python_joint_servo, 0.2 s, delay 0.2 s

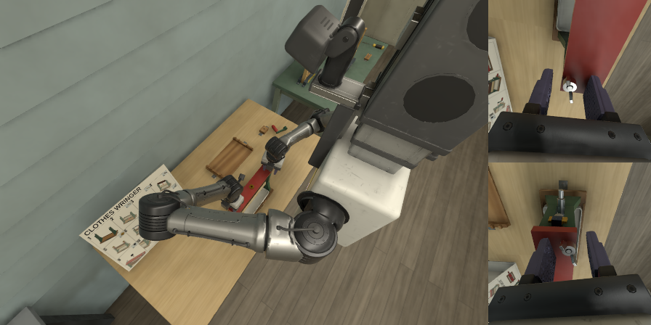R joints 19 37 -63 132 -146 104 156, 268 -137 230, 0 -1 -100, -99 -12 0, 44. L joints 88 24 -136 122 59 -53 -167, 330 120 230, -1 -1 -100, -99 10 1, 44. Torso joints 667. Base. Camera 120 449 1203, 24 -48 -85, -86 -51 4
right.servo_j([0.336, 0.652, -1.098, 2.298, -2.541, 1.808, 2.724])
right.gripper.move(0.044)
left.servo_j([1.533, 0.424, -2.367, 2.133, 1.032, -0.922, -2.910])
left.gripper.move(0.044)
torso.move(0.667)
base.move(0.000, 0.000, 0.000)

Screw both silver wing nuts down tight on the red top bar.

right.servo_j([0.427, 0.679, -1.202, 2.296, -2.505, 1.765, 2.394])
left.servo_j([1.469, 0.479, -2.283, 2.131, 1.033, -0.993, -2.571])
